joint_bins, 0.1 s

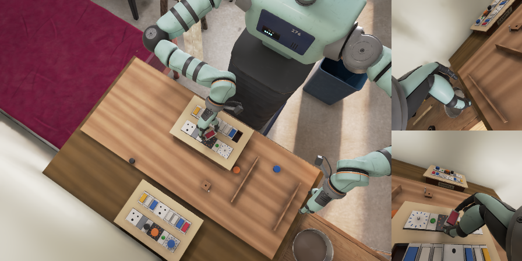R joints 71 41 -64 120 70 -113 155, 484 -32 120, 17 37 -92, 91 -41 1, 26, tips 12 12 104, 13 64 105, 5 38 52. L joints 69 92 -63 114 88 -64 65, 512 350 170, 0 0 -100, -100 1 0, 36, tips 13 -6 104, 13 -73 105, 5 -37 63. Torso joints 254. Base. Camera 708 57 1107, -20 -13 -97, -55 83 0

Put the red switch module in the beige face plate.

129 121 126 130 126 132 120 36 128 128 128 128 128 128 128 128 128 128 128 128 128 128 128 128 115 128 128 128 128 128 128 128 128 128 128 128 128 128
